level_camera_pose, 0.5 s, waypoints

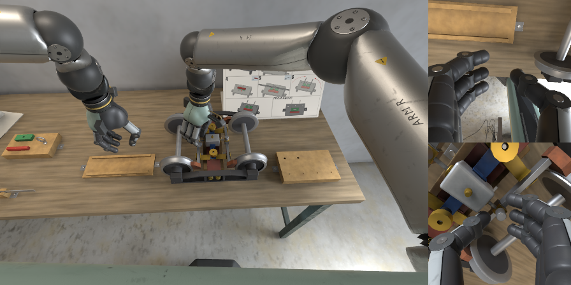R -54 551 421, -9 99 -13, -60 -16 -78, 23, tips 0 -21 144, 23 17 146, 0 20 146, -23 17 146. L -261 479 345, 1 100 -1, 100 -1 3, 27, tips 0 23 145, 23 -22 147, 0 -22 146, -23 -21 146. Base. Head 1 54. Camera 673, 0 81 58, 100 0 0
R486638355491599487440484422023t500500500i500500500m500500500r500500500 L435620336501600499600499503027t500500500i500500500m500500500r500500500 B500500500 E500500

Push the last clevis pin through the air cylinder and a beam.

R488627355491599487440484422033t500493500i500509500m500505500r500509501 L435620336501600499600500503027
